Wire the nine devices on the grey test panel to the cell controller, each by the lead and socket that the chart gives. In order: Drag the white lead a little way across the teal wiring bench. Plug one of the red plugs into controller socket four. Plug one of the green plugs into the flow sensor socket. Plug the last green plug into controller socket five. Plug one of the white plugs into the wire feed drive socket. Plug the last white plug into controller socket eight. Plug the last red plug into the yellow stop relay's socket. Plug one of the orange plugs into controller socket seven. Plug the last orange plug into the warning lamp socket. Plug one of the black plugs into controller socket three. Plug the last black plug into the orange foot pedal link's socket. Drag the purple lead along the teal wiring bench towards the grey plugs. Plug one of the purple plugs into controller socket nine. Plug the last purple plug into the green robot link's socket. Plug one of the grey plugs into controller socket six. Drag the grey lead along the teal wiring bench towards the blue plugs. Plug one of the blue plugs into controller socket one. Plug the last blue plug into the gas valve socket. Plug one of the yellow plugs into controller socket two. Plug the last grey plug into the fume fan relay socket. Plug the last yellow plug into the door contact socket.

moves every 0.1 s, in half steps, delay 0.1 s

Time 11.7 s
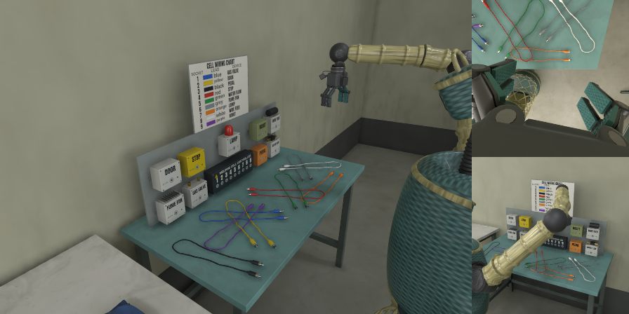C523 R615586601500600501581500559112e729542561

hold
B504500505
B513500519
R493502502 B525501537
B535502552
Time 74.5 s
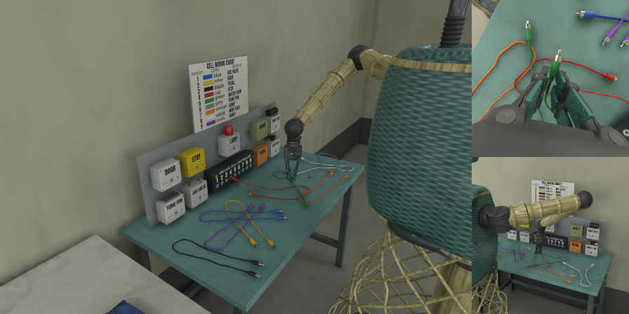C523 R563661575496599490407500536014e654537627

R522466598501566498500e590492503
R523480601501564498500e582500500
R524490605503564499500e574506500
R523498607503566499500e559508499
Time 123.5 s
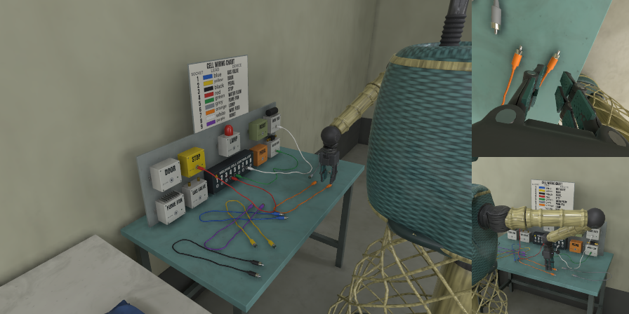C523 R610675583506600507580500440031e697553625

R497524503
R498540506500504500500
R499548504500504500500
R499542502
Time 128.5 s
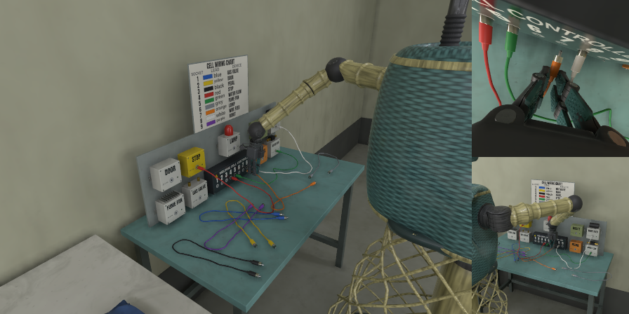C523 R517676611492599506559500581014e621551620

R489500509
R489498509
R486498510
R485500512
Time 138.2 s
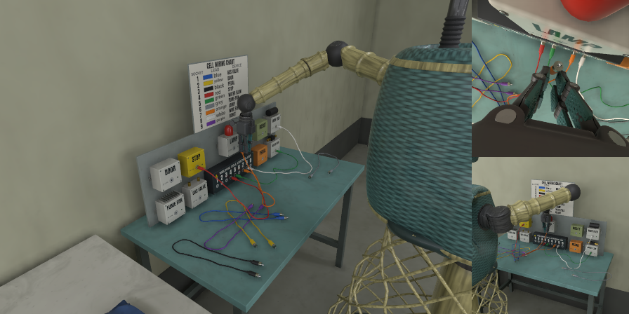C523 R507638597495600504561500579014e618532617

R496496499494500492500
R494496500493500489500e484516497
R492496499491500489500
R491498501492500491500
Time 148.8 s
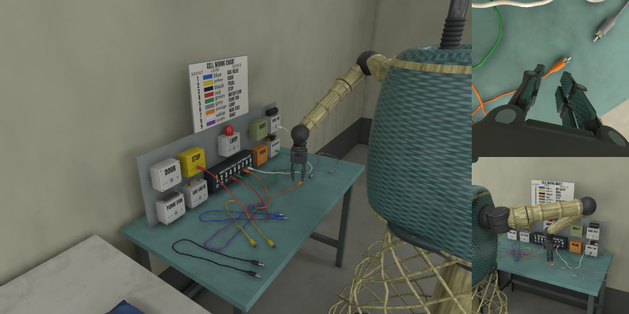C523 R574675592501600505598500479032e661545628

R500498500500508500500
hold
R501500498
hold
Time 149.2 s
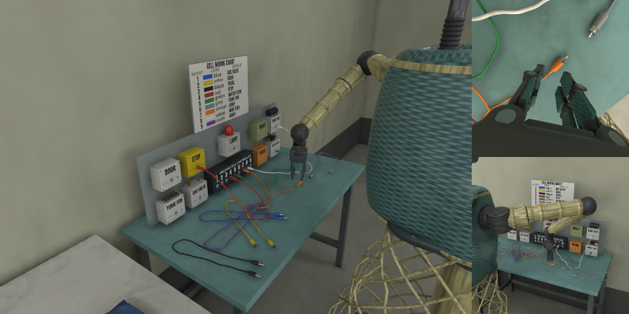C523 R574675592501600505596500471032e661545628

hold
R498502499500504500500
R500504500500510500500
R499510502500518500500
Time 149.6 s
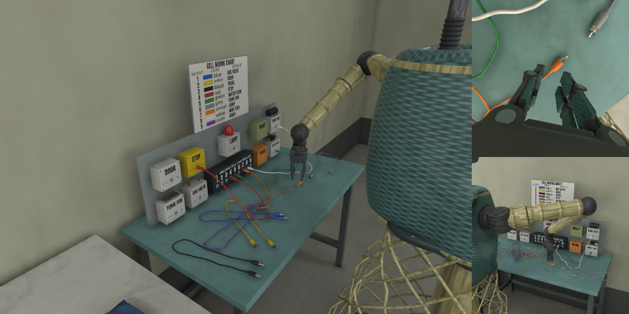C523 R574675592501600505595500470032e661545628

R501514503500526500500
R501516503501530498500
R501516503501530498500e501518503
R499516502502530501500
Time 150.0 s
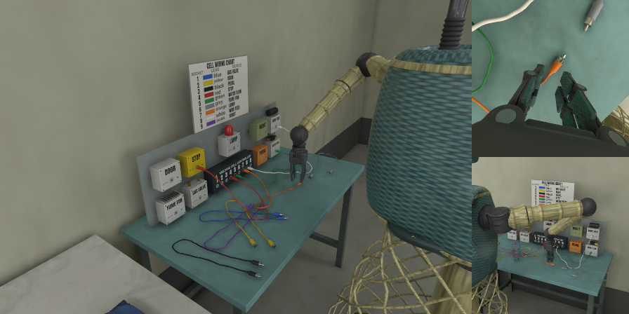C523 R574678593503600504587499451032e660548628

R501518503502530501500
R499524502500526500500
R500530500500522500500
R500530500500512500500
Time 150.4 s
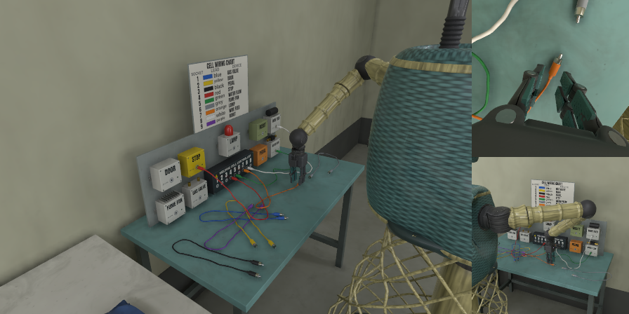C523 R574683594504600504575500434032e658552628

R500524500
R501514498
R501506498
R501506498500500500468
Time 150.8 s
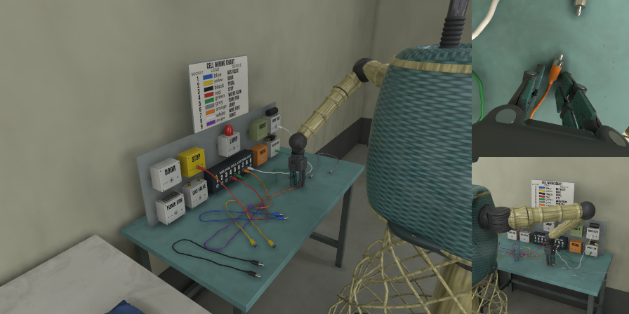C523 R574687594504600504573500432032e657553628

hold
hold
hold
hold
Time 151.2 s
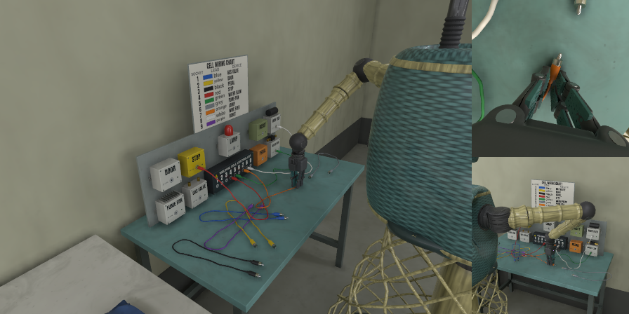C523 R574687594503600504573500432013e658553628

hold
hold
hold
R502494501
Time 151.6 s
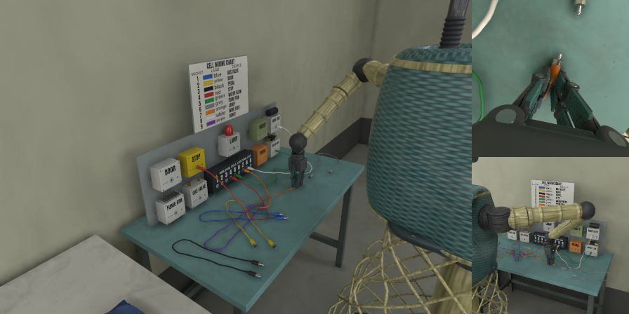C523 R574687593504600504573500432013e657553628

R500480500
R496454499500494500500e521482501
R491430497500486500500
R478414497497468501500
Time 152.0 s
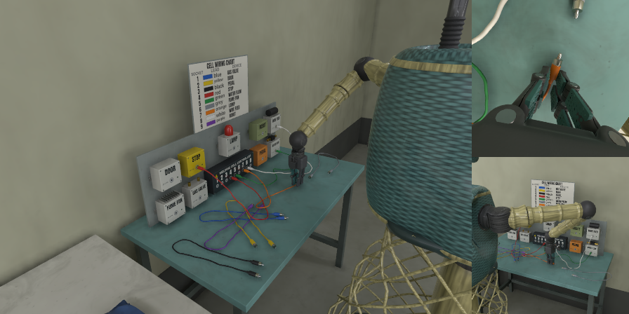C523 R574680594503600504575500434014e661549628

R465408497497450501500
R457408496496438501500e497452495
R453410497496434501500e494456494
R449414495496432501500e485460493
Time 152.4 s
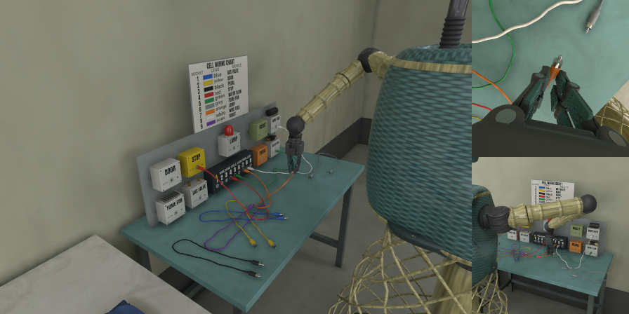C523 R567663593501600503592500461014e661540628

R443420494496432501500e475462492
R434432495496432501500e461466491
R428442495496430499500e450474492
R420454494496430499500e436486491
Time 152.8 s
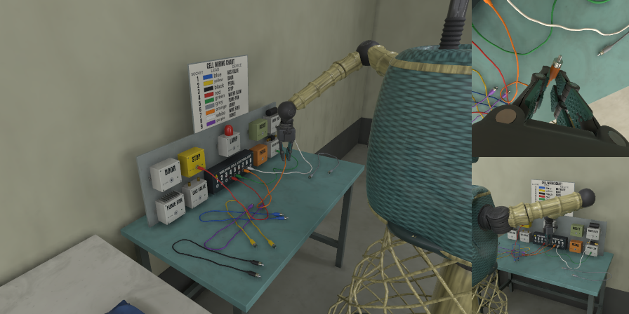C523 R553644592500600499598500518014e653531625

R411462493496432499500e426490488
R403470495496434499500e417498485
R398476497498436499500e412502481
R394486507498448499500e410508478
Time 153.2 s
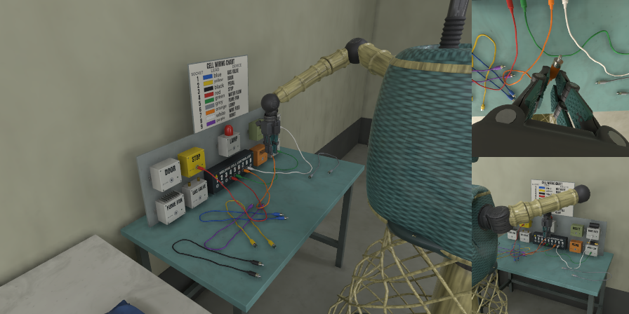C523 R536637591503600497581499558014e640530623

R397498518498464499500e413516477
R409506526499480502500e427520480
R427510528501492503500e442518483
R451508521e460518489
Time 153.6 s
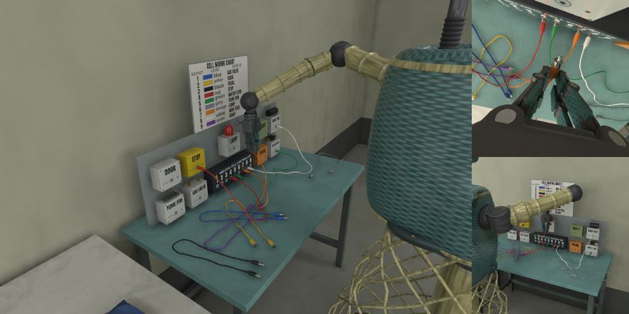C523 R515636594505600496561500579014e622533618

R468506513
R485502506501500503500
hold
R504500501
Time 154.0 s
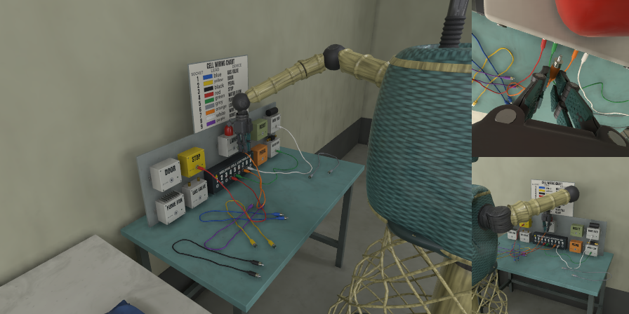C523 R507637597504600497560500580014e615536616

hold
hold
hold
R494504500502498501500
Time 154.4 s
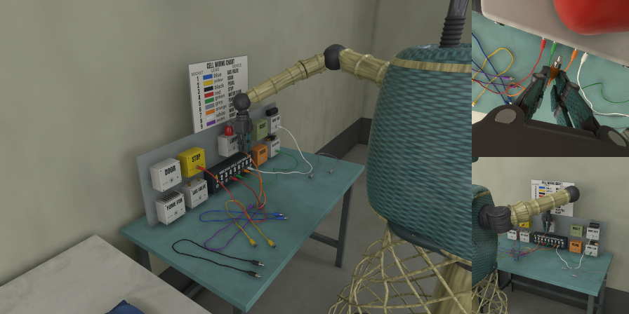C523 R507637597504600497560500580014e616536616

R489508503503498503500
R485512506503498503500
R485512508503498503500
R487506506503498503500
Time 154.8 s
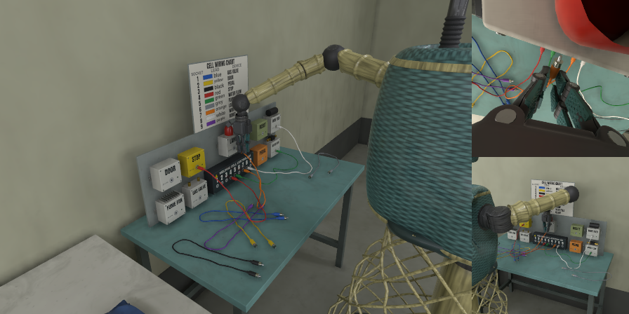C523 R505639598502600499559500581014e614536616

R490498505
R494492504501500503500
R495490503
R495488503503500505500
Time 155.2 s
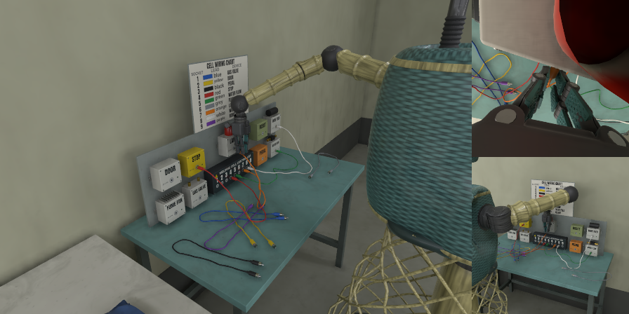C523 R503640599501600500558500581014e613537615

hold
R496488501504500506500
R496490501504500506500
R495490503504500506500
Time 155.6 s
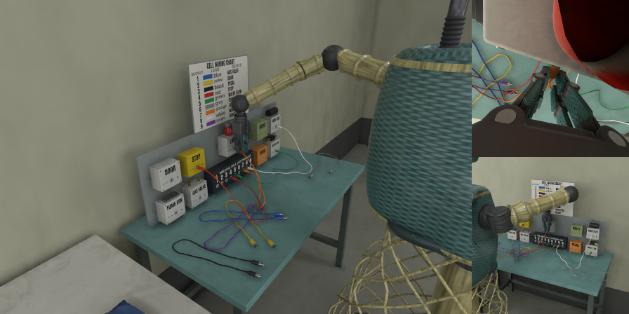C523 R503639599500600500558500581014e614536615

R495490503504500506500
R495488503
R495488503503500505500
hold
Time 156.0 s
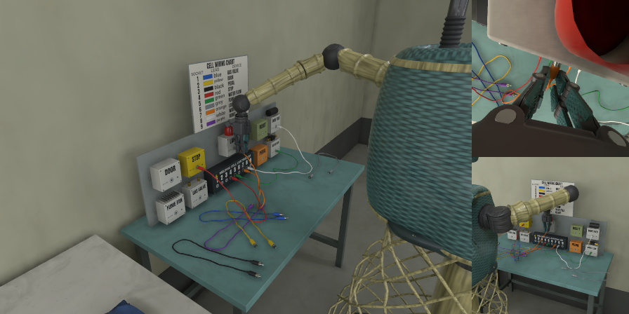C523 R503639599498600502558499581014e614535616

hold
R493490502
R495486503501502503500e504498501
R495484503e504498501
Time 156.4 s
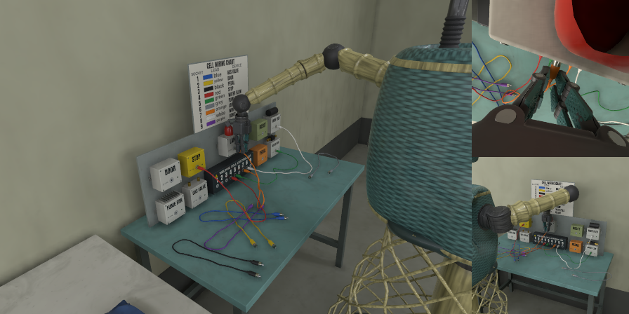C523 R503639599498600502558500581014e615535616

R495484503501502503500e504498501
R495484503
R495486503501500503500
hold
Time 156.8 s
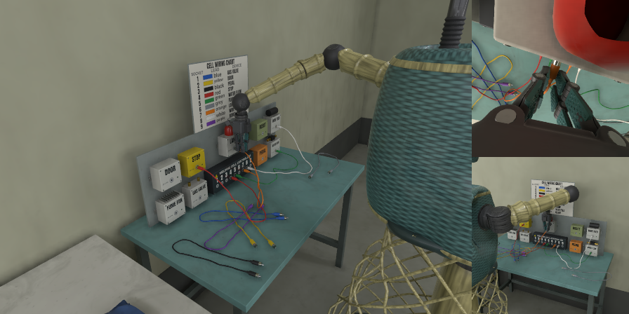C523 R503637599499600501559500581014e615535616

hold
R492494504
R492498506501500503500
R492498504
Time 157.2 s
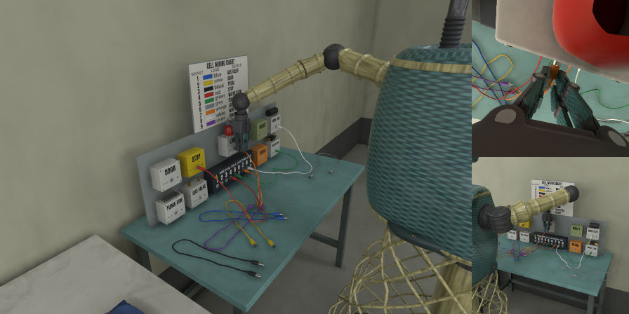C523 R503637599499600501559500581014e615535616

hold
hold
R492498506
R489498507500502500500
R487498508
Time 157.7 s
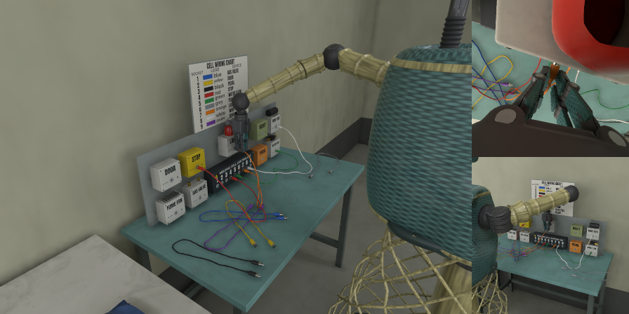C523 R503637599499600501559500581014e614535615

R486500510
hold
hold
R497500503
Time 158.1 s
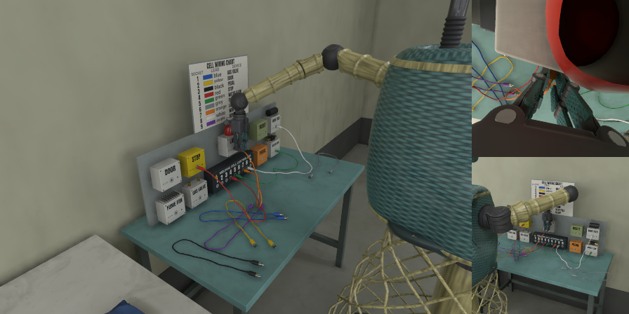C523 R502637600500600500559500580014e613536615

R501500498
hold
R501500498500500500500
hold
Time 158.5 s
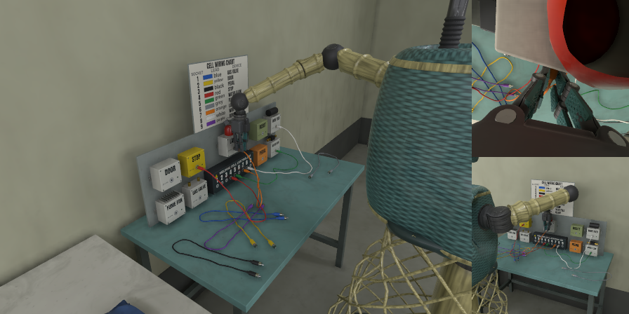C523 R502637600499600501559500580014e614535615

hold
R501500498500500500510
R501500498500500500509
hold
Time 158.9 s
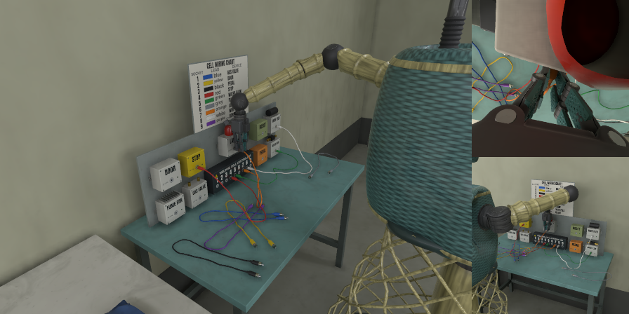C523 R502637600499600501560500580022e614535615

R500498500
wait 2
R500498500
R501488498
R502476494
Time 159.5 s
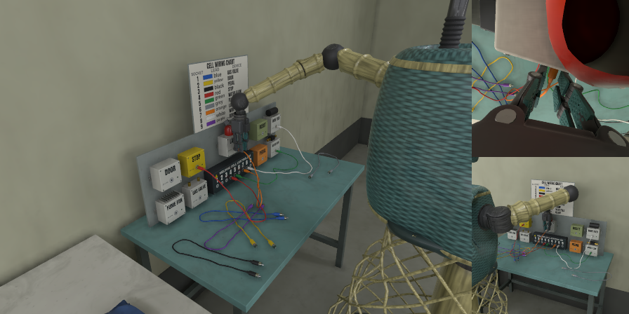C523 R502637600499600501560500580023e614535615

R508462484e512482502
R516454465500500500505e516474501
R528466429e513474500
R534484398500498500504e504472495
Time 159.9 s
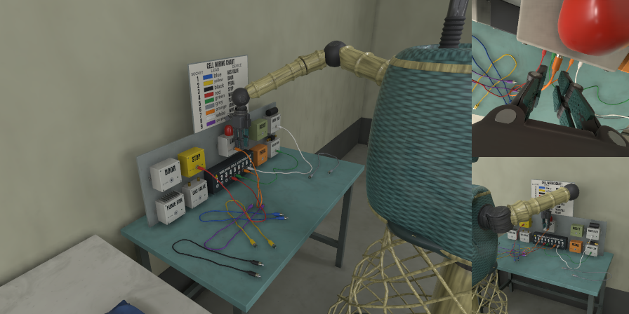C523 R504630596499600501560500580026e616531616

R535498377500490500500e492478491
R531504371501478498500e479484487
R520512378500460500500e469498485
R509520387498444499500e461510485
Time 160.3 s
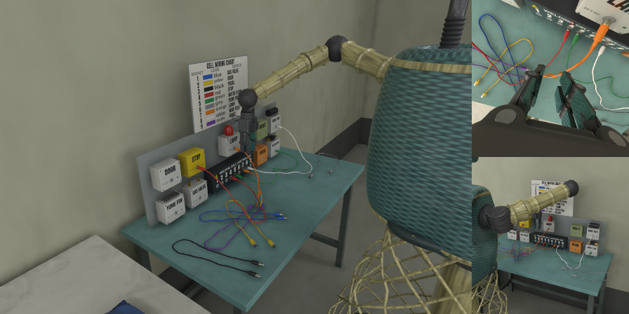C523 R511628572498600502553499585030e615526614

R498526398498434499500e455516483
R493528409499432502503e452516480
R492528411499432502500e454520480
R494526411497432501500e453520478
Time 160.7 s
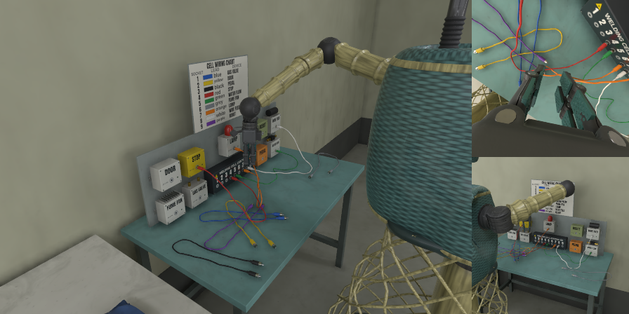C523 R512633550497600501510499600033e606528610

R493526413497430501500e451522475
R493528413499430502500e448524472
R491528413499432502500e447524470
R491526413497432503500e449524468
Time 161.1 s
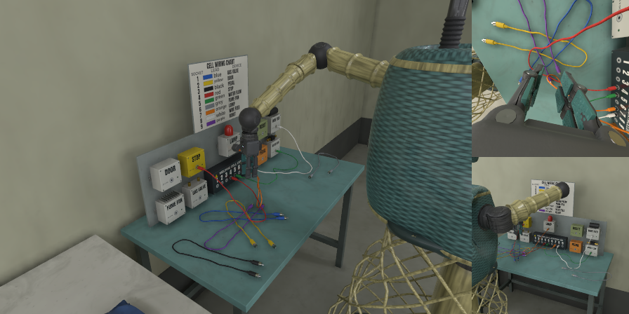C523 R510639531497600499459500591033e595533604

R493526413497432503500e450524466
R493526415497432501500e449526464
R493526413497432501500e448530461
R493528413497432501500e447530457
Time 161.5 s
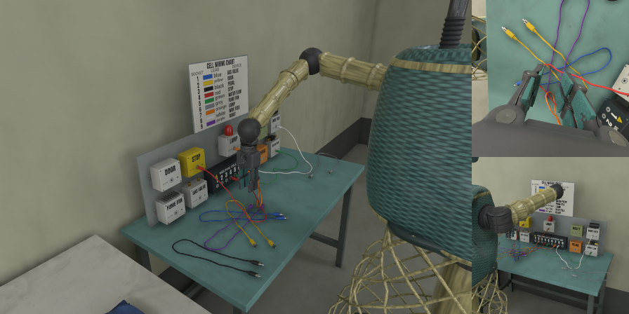C523 R508646509498600496415500553033e580540594

R493526413497432501500e446526452
R493526413497432501500e447532451
R493526413497432501500e450530449
R493528413497432501500e448532442
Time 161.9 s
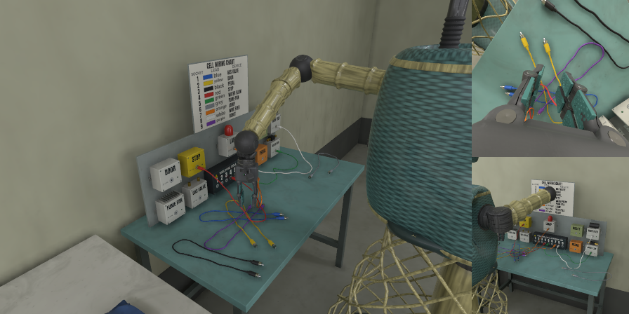C523 R507651493500600494401500511033e571544586

R493526413497432501500e450532441
R491526413497432501500e453532440
R494532411496432499500e451536433
R492534411498432499500e452540429
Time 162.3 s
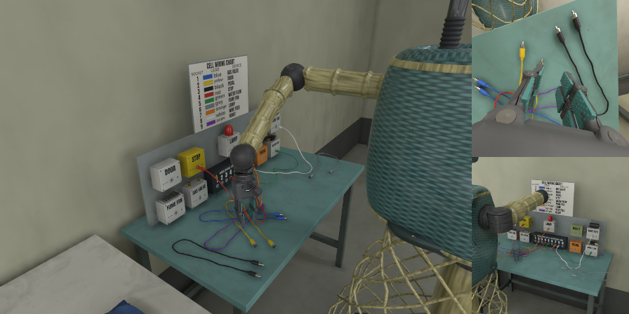C523 R506657474503600493408500461033e560551573

R493546409498434499500e452544418
R495558410498438499500e457550416
R495552422497448501500e465544427
R496546437497458501500e474540439
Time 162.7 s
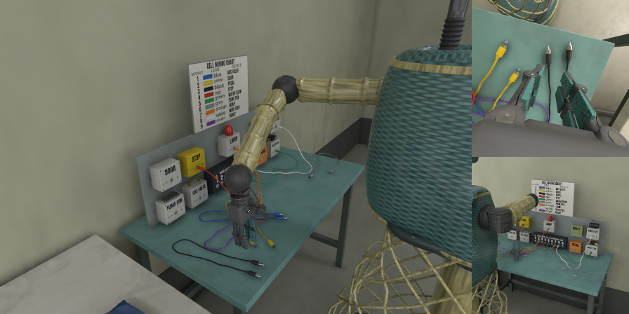C523 R504667455508600495438501422033e550561556

R499536458499472502500
R498518476499484502500
R499510491
hold
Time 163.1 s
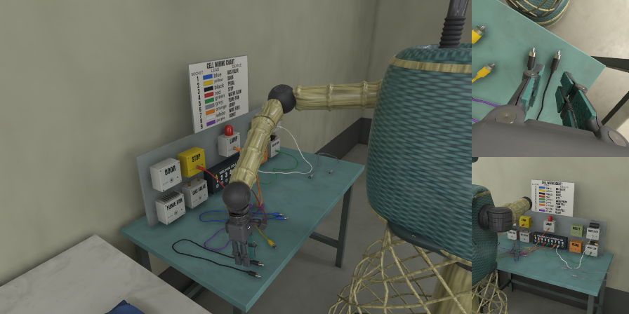C523 R503675444509600496458500409033e546567545

R500500500
hold
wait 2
R502500501
hold
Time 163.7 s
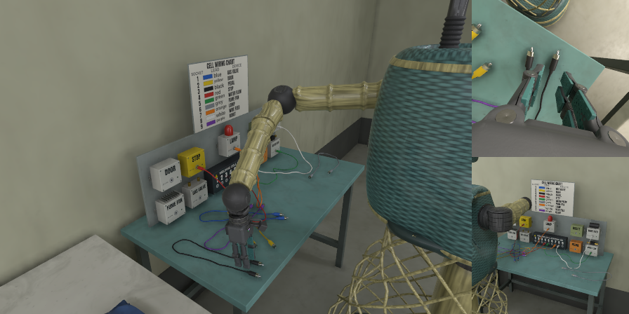C523 R503675444509600496458500409033e546567545

hold
R500500500
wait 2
R501512498500502500500
R501524498500504500500
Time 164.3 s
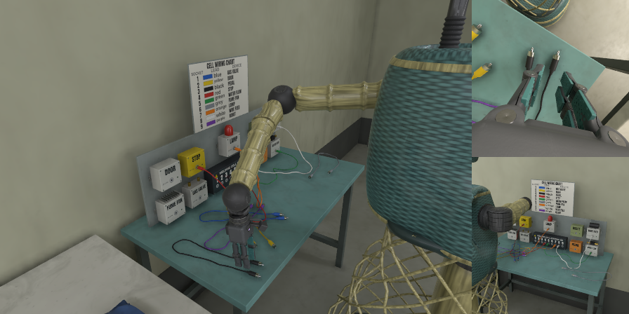C523 R503676444508600496458500409033e546567545

R503540499500504500500e500528494
R503548499500504500500e502536494
R503544499e501532492
R500530500
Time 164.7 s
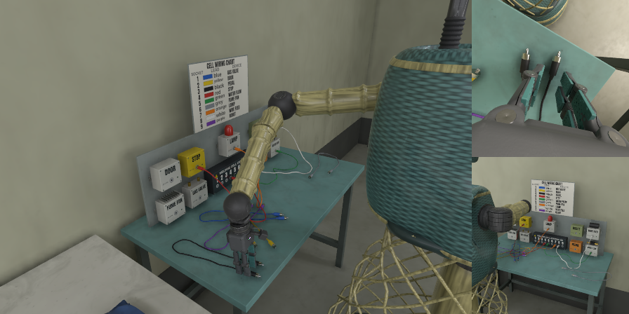C523 R504684444509600496455500411033e546573544

R500514500
R500506500500500500497
R500506500500500500490
R499506502500500500490
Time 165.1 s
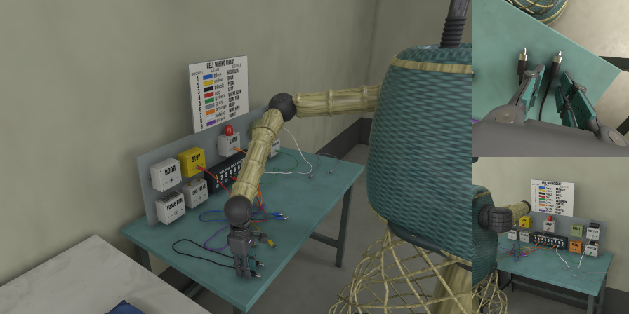C523 R504687444508600496455500411027e546574543

R499506502499500497490
R499506502499500497490
R500506500500500500485
hold
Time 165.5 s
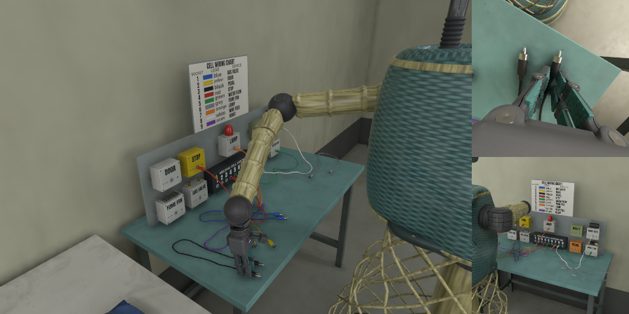C523 R504687444508600496455500411014e546575543

hold
hold
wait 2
R500494500
R499482502498502499500
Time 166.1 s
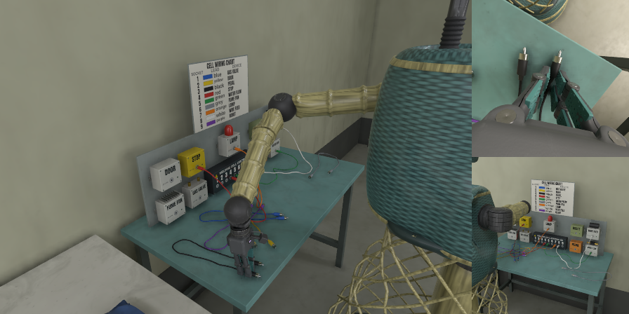C523 R504687444508600496455500411014e546574543

R500456506500506500500e504476518
R501436515501514498500e508466528
R502432537501532498500e516458547
R502438558500550500500e525454565
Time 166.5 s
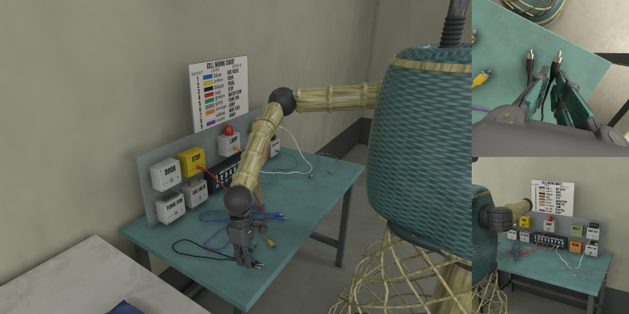C523 R504677446508600495448500415014e546569546

R504446571500562500500e532456574
R504450575501566498500e536458573
R502452575501566498500e538460570
R502458575501566498500e542464569
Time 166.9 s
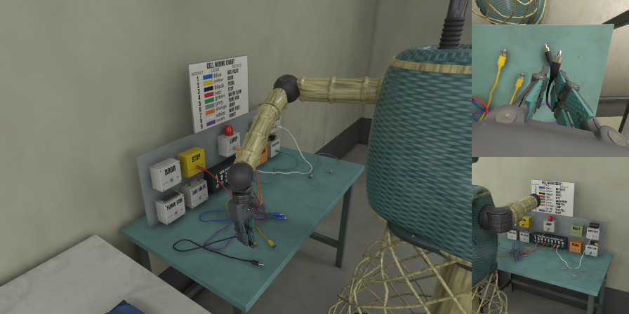C523 R504665462505600492415500447014e553560562

R503464579501566498500e545466568
R504470582501568498500e546466564
R504476582500568500500e549470563
R505484580500566500500e547478556
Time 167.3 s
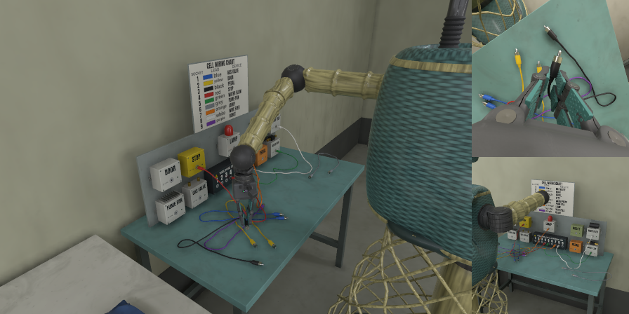C523 R505657479500600490400500495014e562552576

R504486583501566498500e546480551
R502494587501566498500e547486549
R502500587500566500500e550488551
R504506588502568501500e548494546
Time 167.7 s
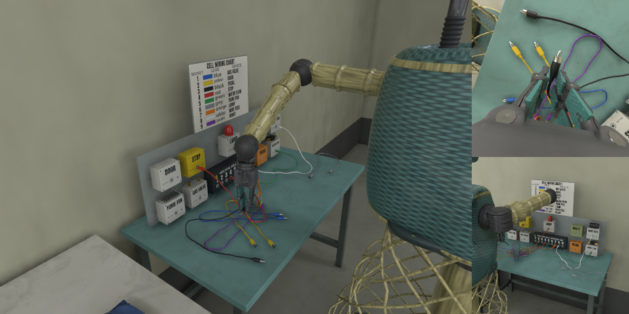C523 R506655497496600491410500544014e573548588

R506510589503568499500e547498543
R504508590501566498500e547498541
R504508590501566498500e548496539
R504510590502566501500e544500534
